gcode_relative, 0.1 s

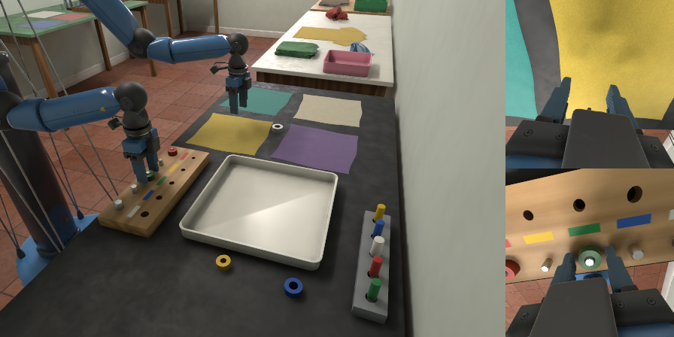R 487 -80 49, 0 1 -100, 0 -100 -1, 47. L 600 355 73, 0 0 -100, -17 -99 0, 56. Base. Camera 992 -705 594, -25 78 -58, 95 31 0

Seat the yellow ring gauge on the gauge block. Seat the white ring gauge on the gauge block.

T1 G91 G1 X2.7 Y-4.4 Z10.5
